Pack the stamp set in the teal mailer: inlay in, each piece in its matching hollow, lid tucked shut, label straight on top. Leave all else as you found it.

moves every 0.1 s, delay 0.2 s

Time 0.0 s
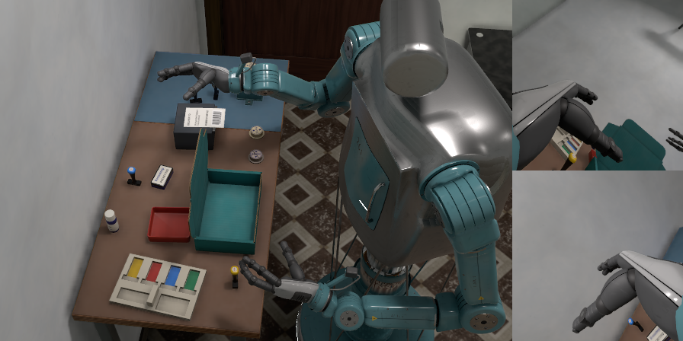C551 R450763530421495439439514578096t515488623i521606624m504606625e551809567 L506801434442485580573534559096t515512623i521394624m504394625e621810409

hold
L499500500
L494500499498498500500
L487501497496495499500
L478501495493493498500e486504498
L470501494490491497500e479504495
L463502493487489496500e473505496
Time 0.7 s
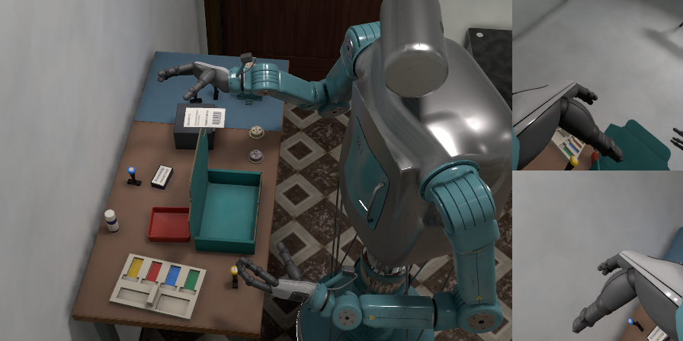C551 R450763530421495439439514578096t515488623i521606624m504606625e551809567 L502801433438489578570536561096t515512623i521394624m504394625e617811409

L457502493484487494500e468505497
L453502493482487492500
L452502495479489490500
L452501497476491488500e456500495
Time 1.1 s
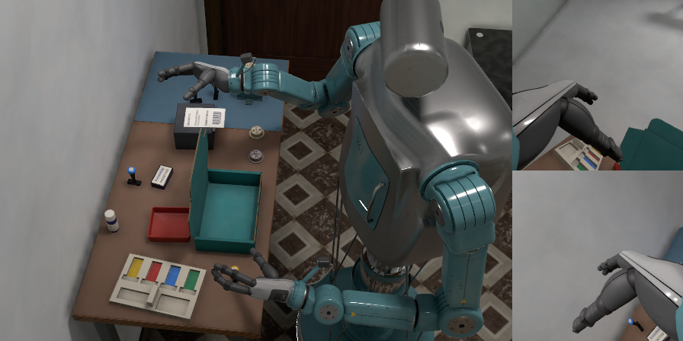C551 R450763530421495440439514578096t515488623i521606624m504606625e551809567 L485803430426509567563544564096t515512623i521394624m504394625e604813407

L455501500473493485500e453497497
L459500505471496483500e451493497
L464497506469500483500e450488496
L471495507467504482500e451484496
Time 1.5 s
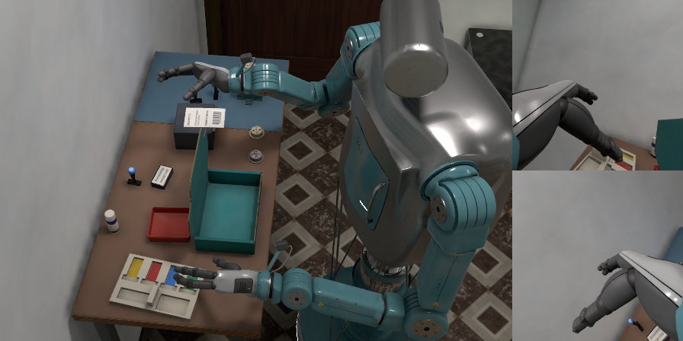C551 R450763530421495440440514578096t515488623i521606624m504606625e551809567 L465805428424544548565554554096t515512623i521394624m504394625e584812405

L478494508467507482500e453481496
L486492508467510482500e455479496
L493490507468512482500e459477497
L498487505469513483500e462475498
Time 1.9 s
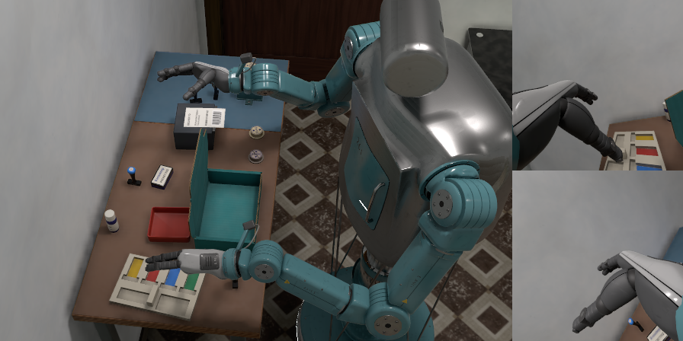C551 R450763530421495440439514578096t515488623i521606624m504606625e551809567 L454804430443579522582553522096t515512623i521394624m504394625e563804403

L502486503471514484500e467475498
L505486501475513486500e472476499
L507486500478512488500e477479499
L507487499482511489500e481482500
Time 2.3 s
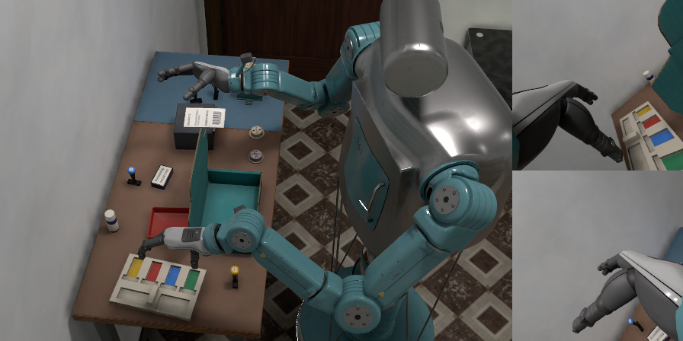C551 R450763530421495440439514578096t515488623i521606624m504606625e551809567 L454799431466594492594532485096t515512623i521394624m504394625e549794402

L506490499487508492500
L504492499491506495500
L502496499495503497500
hold
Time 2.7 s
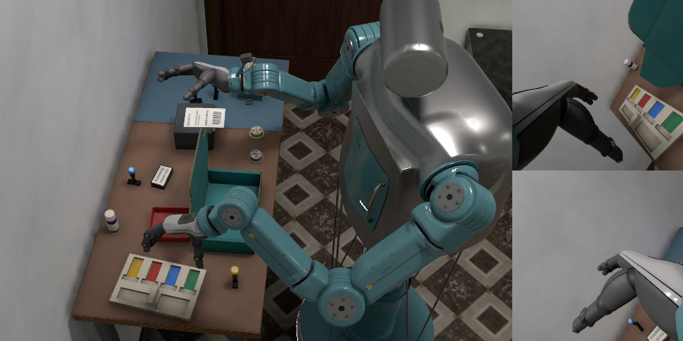C551 R450763530421495440439514578096t515488623i521606624m504606625e551809567 L457794430477594473593513466096t515512623i521394624m504394625e543787402

hold
L496508502500499499500t500499500i500501500m500502500e498497500
L490517504499497498500t500493501i500507501m500507500e495494501
L483526509498494498500t500488501i500512501m500512500e493495510
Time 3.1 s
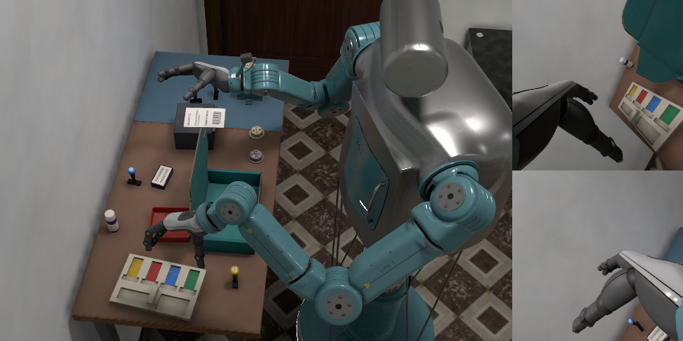C551 R450763530421495439439514578096t515488623i521606624m504606625e551809567 L457793430479593471593510465096t515512623i521394624m504394625e542786402

L476532514499492499500t500485501i500514501m500512500
L472536515500493497500t500487500i500512500m500512500
L472538513500494495500t500488500i500511500m500512500
L479540507500496496500t500488500i500511500m500512500e489490519
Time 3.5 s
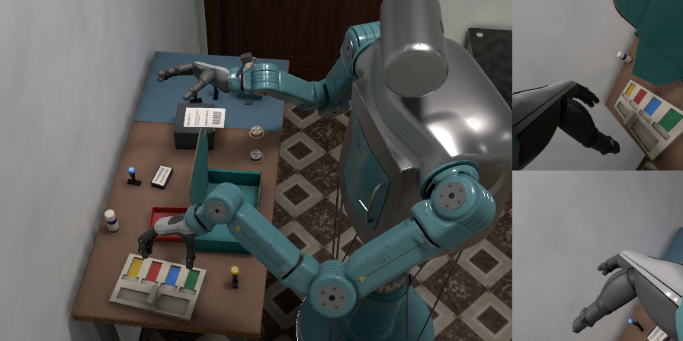C551 R450763530421495440439514578096t515488623i521606624m504606625e552809567 L449805434485593467596506473075t515498625i521409626m504407625e538784410

L488540500500499497500t500494500i500504500m500510500e494494507
L494533496t500496500i500505500m500505500e499499502
L498523496501500500500t500497500m500503500e501501499
L500512498t500493499i500506499m500502499e501500498
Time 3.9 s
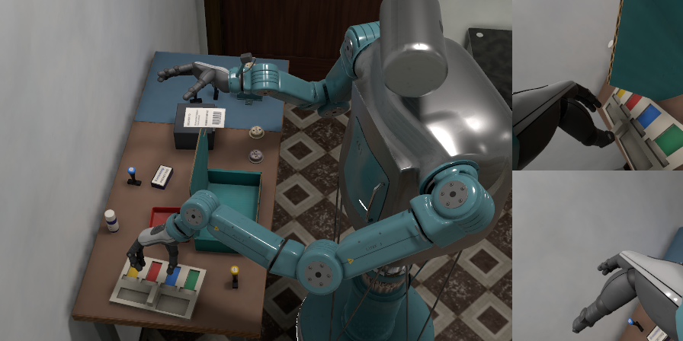C551 R450763530421495440439514578096t515488623i521606624m504606625e551809567 L442822435492594466597500477052t515486624i521419626m504421625e534781415

L500504499t500499500i500501500m500501500e500500499
Lt500494499i500505499m500503499
Lt500502500i500499500m500500501
L500501500t500499500i500502500m500502500
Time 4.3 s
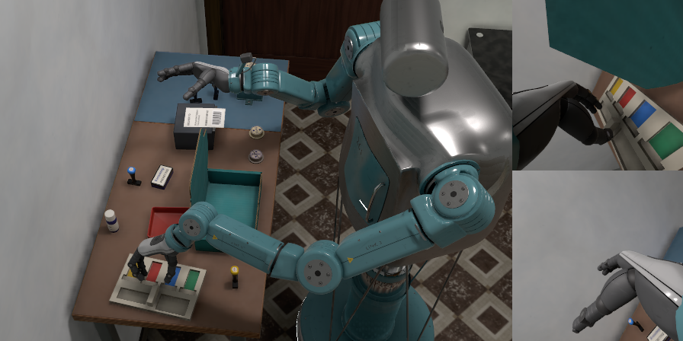C551 R450763530421495439439514578096t515488623i521606624m504606625e552809567 L441827435492594467597500478041t515481624i521425625m504424625e535781415

L500507498t500497501i500503501m500504501
L499514496m500505500
L498519496t500496500i500505500m500505500e500500501
L498520496t500495500i500506500m500505500e498498500
L499516496t500495500i500506500m500505500e499498500
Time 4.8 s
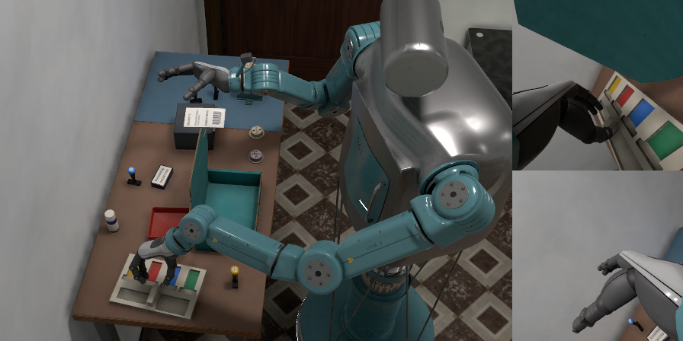C551 R450763530421495439439514578096t515488623i521606624m504606625e551809567 L441831434492594467597500478036t516478625i521428626m504428625e535781415

L500511497i500506500m500505500e500500501
L500505499t500495500i500506500m500505500
Lt499495500i500506500m500505500
Lt499495500i500506500m500505500
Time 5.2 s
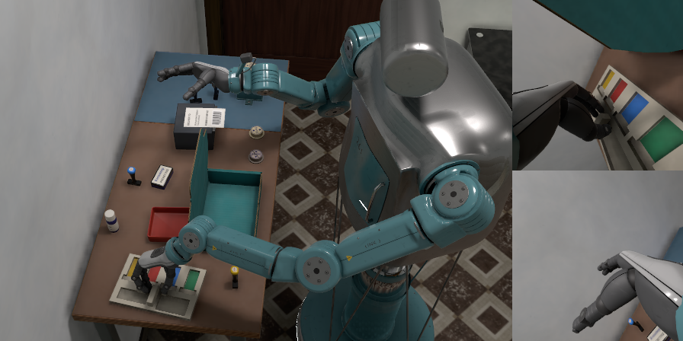C551 R450763530421495439439514578096t515488623i521606624m504606625e552809567 L441837432492594467597500478024t516473625i521435626m504434625e535781415

L500500500t500495500i500507500m500505500
Lt500495500i500507500m500505500
Lt500499500i500502500m500506500
Li500501499m500506500
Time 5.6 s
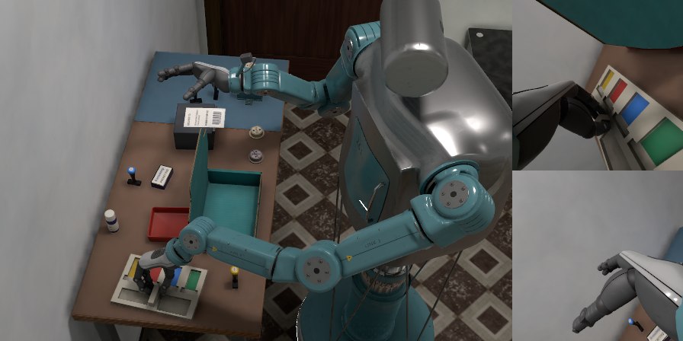C551 R450763530421495439439514578096t515488623i521606624m504606625e552809567 L441837432492594467597500478012t515468625i521442626m504440626e535781415

Lt501493498i500507498m500501499
Lt501484495i499512496m500502497
Lt502477492i499516494m500505496
Lt502475491i499517493m500506497
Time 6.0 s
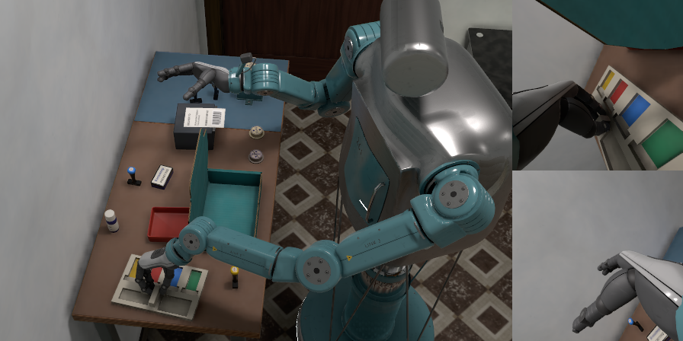C551 R450763530421495439439514578096t515488623i521606624m504606625e552809567 L441837432492594467597500478010t515469625i521444626m504443626e535781415

hold
hold
Li496515494
L500499500
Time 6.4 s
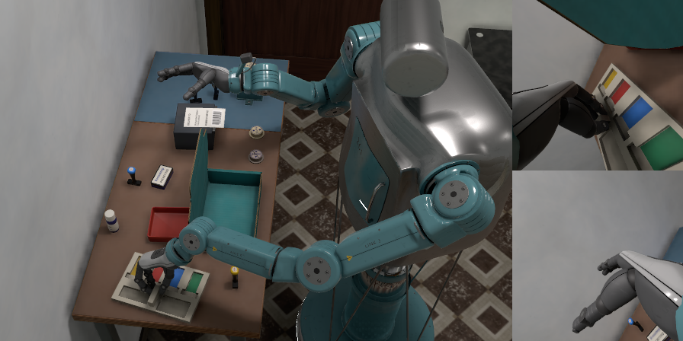C551 R450763530421495439439514578096t515488623i521606624m504606625e552809567 L441837432492594467597501478009t515468625i524445626m504443625e535781415

L500490500
L501479499t505476491
L503465499500501501500
L505455499500501502500
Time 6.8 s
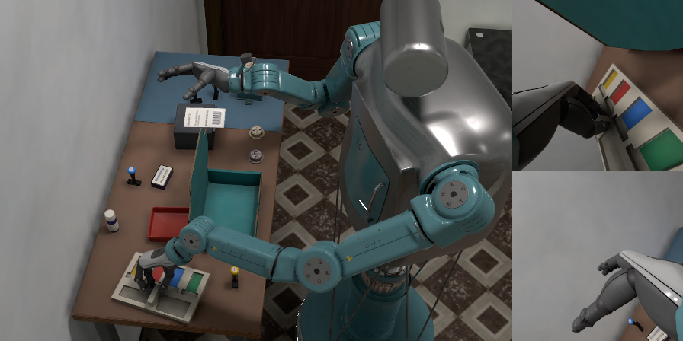C551 R450763530421495439439514578096t515488623i521606624m504606625e552809567 L441834432492594467597500477009t514467625i521445626m504443625e535780414

L507449499500502504500
L508447499500502504500
L507447499500501503500
L504447501500500503500e492482490
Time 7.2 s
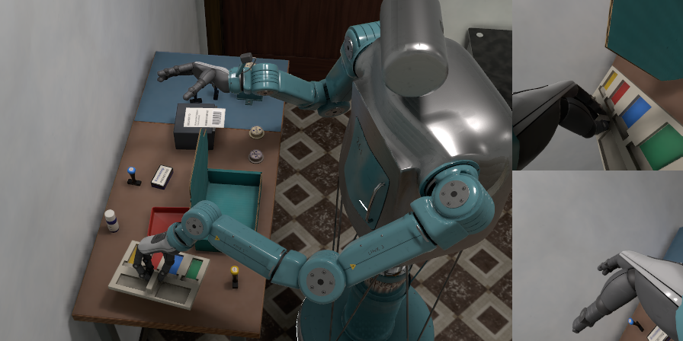C551 R450763530421495439439514578096t515488623i521606624m504606625e552809567 L443815432487594468597505475009t514467624i521444626m504443625e536779405

L500447503
L497446504500499499500
L495446504500501497500
L495447504500502495500
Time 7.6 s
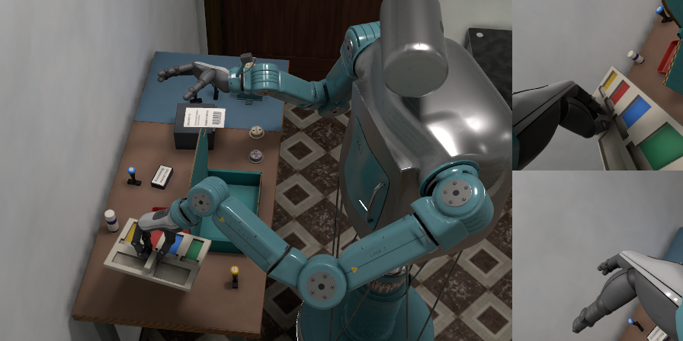C551 R450763530421495439439514578096t515488623i521606624m504606625e551809567 L444792432484593468596508475009t514467624i521444626m504443625e531770404

L498449503500504495500
L500452501499505496500
L501463500499504498500t504477492i499517493
L501475500500502499500
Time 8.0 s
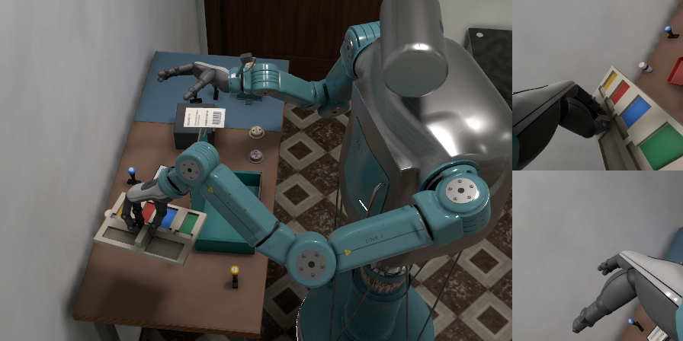C551 R450763530421495440439514578096t515488623i521606624m504606625e551809567 L443769434488594468596502471009t514467624i521444626m504443625e525754407

L501488500
L500496500
hold
hold
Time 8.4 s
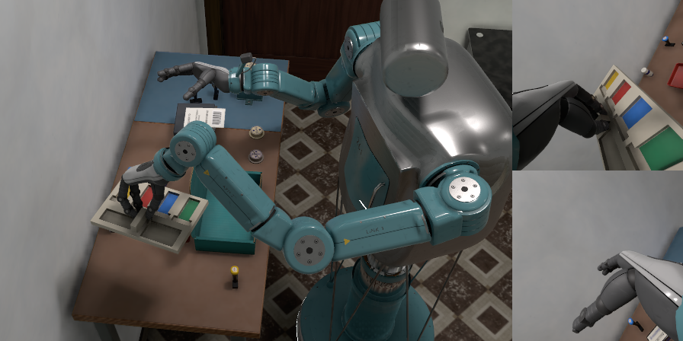C551 R450763530421495439439514578096t515488623i521606624m504606625e552809567 L444760434489594468595500468009t515467625i523445626m504442625e524750408

B500500499
B497501491
B491504475
B485507459
B481509447
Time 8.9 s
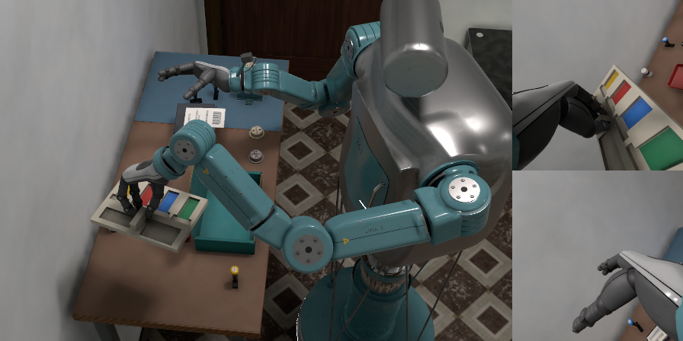C551 R452764532419495441441514580096t515488623i521606624m504606625e556809569 L443760437488594468594500466009t515467625i523445626m504442625e523750410

B479510439
Lt505476491i496517492m501507497 B478510436
B479510440
B482509448
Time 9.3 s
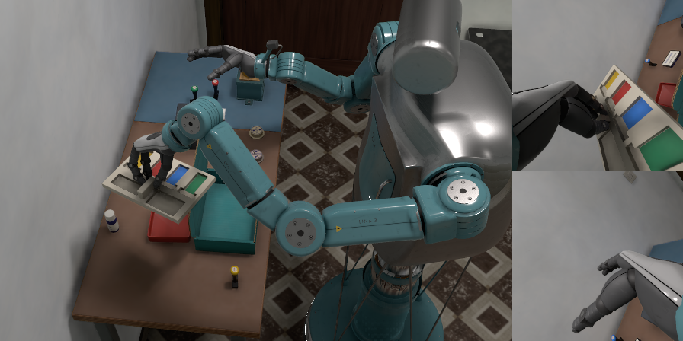C551 R471763554411495456455514588096t515488623i521606624m504606625e582809572 L447760461483594471587500451009t515467625i523445626m504442625e521750422

B486506461
B492503478
hold
Li501517493m500504498
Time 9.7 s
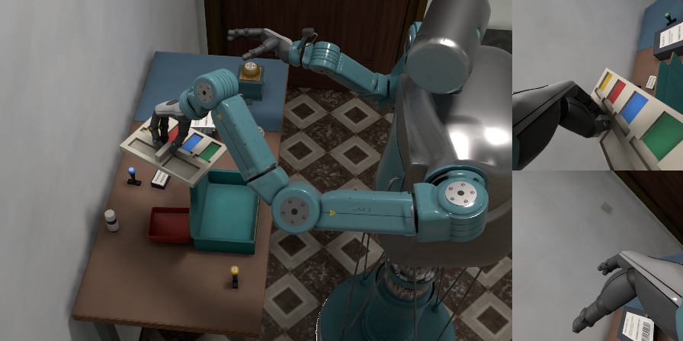C551 R491763569405495469469514594096t515488623i521606624m504606625e600809572 L453760481479594473579500439008t516467625i518444626m505444625e520750431

hold
hold
hold
L506507501500505500500t503477492i501518493
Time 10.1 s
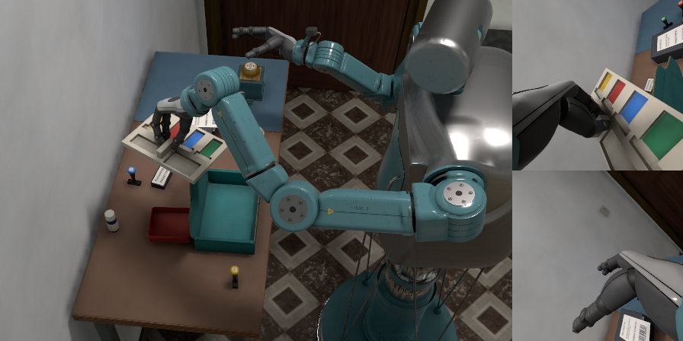C551 R491763569405495469469514594096t515488623i521606624m504606625e599809571 L452760481479594473579500439008t516467625i519444626m505444625e520750430

L513513501501510501500
L521513500502514502500
L527509499502516503500
L531504498503517503500e504517470
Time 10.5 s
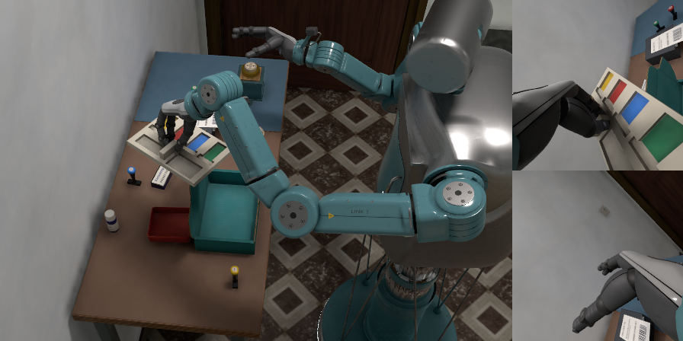C551 R491763570405495469469514594096t515488623i521606624m504606625e599809571 L456763482475594477573502431008t516467625i521444626m505443625e521757425

L533501498503517502500e504512468
L534500498504517501500e505512474
L534500498504517500500
L531502499503517499500
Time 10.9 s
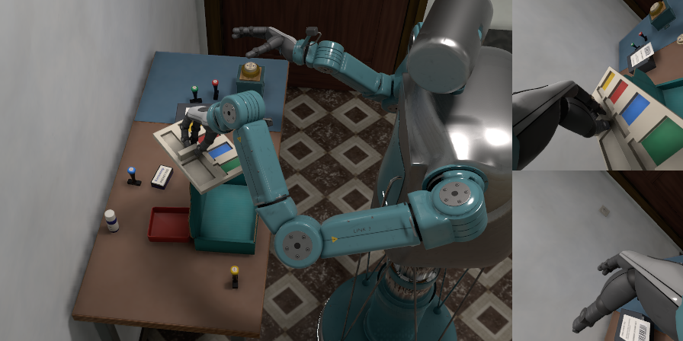C551 R491763569405495469469514594096t515488623i521606624m504606625e599809572 L469765482466593488553508416008t516467625i521444626m505443625e523764413

L528505501502517497500
L524509502501517495500
L520513504500516493500
L517518505499516493500
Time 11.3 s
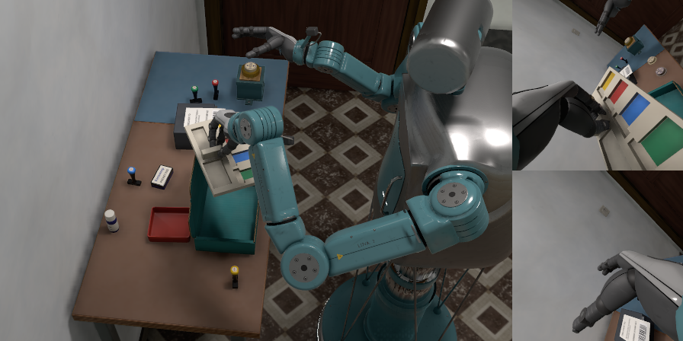C551 R491763569405495469469514594096t515488623i521606624m504606625e599809572 L482767482467594500530511405008t516467625i521444626m505443625e526769408

L514524506497516493500
L511531507496516493500
L507538509495515494500t502477492
L503544509495513497500
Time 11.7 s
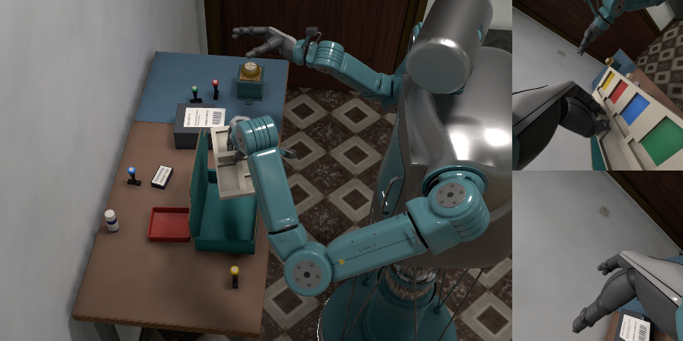C551 R491763569405495469469514594096t515488623i521606624m504606625e599809572 L490776485477597504508506401008t516467625i521444626m505443625e528772409

L499548509496511500500
L495550508498508503500
L493550507499506504500
L491547506500504505500
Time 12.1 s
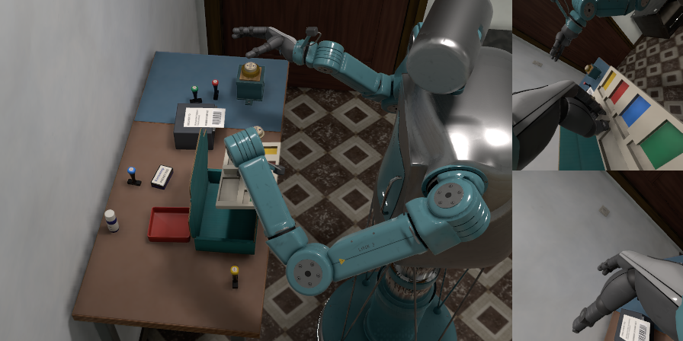C551 R491763570405495469469514594096t515488623i521606624m504606625e599809572 L491795489481598502489500401009t515467625i521444626m505443625e531779411

L488542505501503506500
L489531503501502505500
L491519502501501503500
L495509501
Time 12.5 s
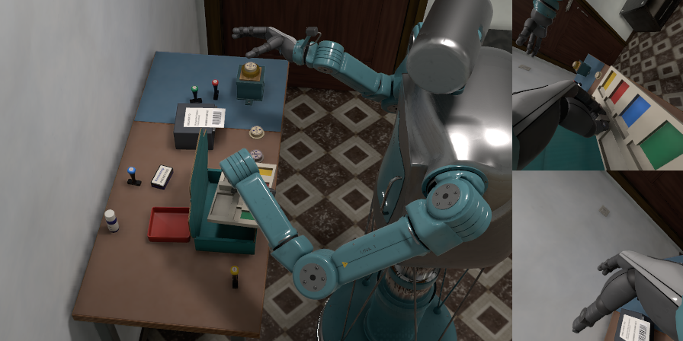C551 R491763570405495469469514594096t515488623i521606624m504606625e599809572 L486814491474596504483499401009t515467625i521444626m505443625e535785413

L498503500500500501500
hold
hold
L495502500501497500500
